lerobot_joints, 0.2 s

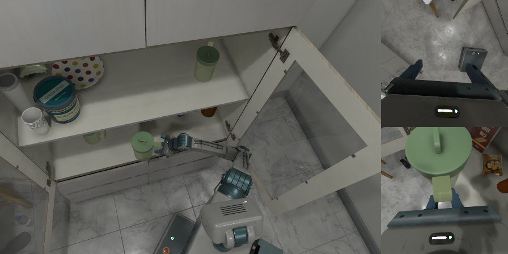R joints -5 43 131 39 -75 12, 493 -333 904, 62 17 -77, 28 -96 1, 28. L joints 2 122 87 122 -94 -3, 440 620 1276, 0 0 -100, 0 -100 0, 110. Torso joints 729. Camera 223 190 2278, 11 -47 -88, -88 -45 13
{"right_j1.pos": -4.8, "right_j2.pos": 42.8, "right_j3.pos": 130.8, "right_j4.pos": 39.0, "right_j5.pos": -75.5, "right_j6.pos": 12.2, "right_grip.pos": 25, "left_j1.pos": 2.5, "left_j2.pos": 122.4, "left_j3.pos": 86.9, "left_j4.pos": 122.3, "left_j5.pos": -94.2, "left_j6.pos": -2.6, "left_grip.pos": 100, "t1.pos": 728.9}

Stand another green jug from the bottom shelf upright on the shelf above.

{"right_j1.pos": 0.1, "right_j2.pos": 47.2, "right_j3.pos": 134.2, "right_j4.pos": 50.9, "right_j5.pos": -78.3, "right_j6.pos": 7.0, "right_grip.pos": 0, "left_j1.pos": 2.5, "left_j2.pos": 122.4, "left_j3.pos": 86.9, "left_j4.pos": 122.3, "left_j5.pos": -94.2, "left_j6.pos": -2.6, "left_grip.pos": 100, "t1.pos": 729.0}
